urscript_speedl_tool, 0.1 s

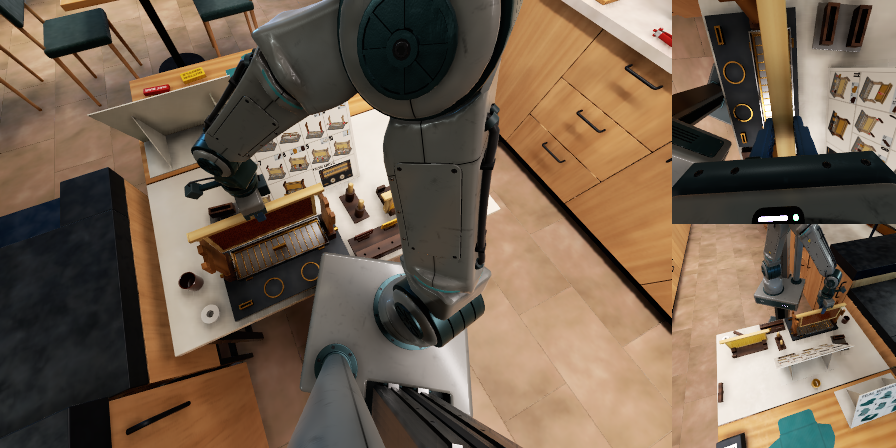R -190 551 279, -1 100 0, -42 0 91, 24. Base. Head 8 66. Camera 1599, 0 91 41, 100 0 0

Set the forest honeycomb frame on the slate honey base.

speedl(in_tool([-0.002, 0.002, 0.007, 0.00, 0.00, 0.00]), a=5)
rq_move(221)
set_base([0.000, 0.000, 0.00])
set_head([0.00, 0.00])
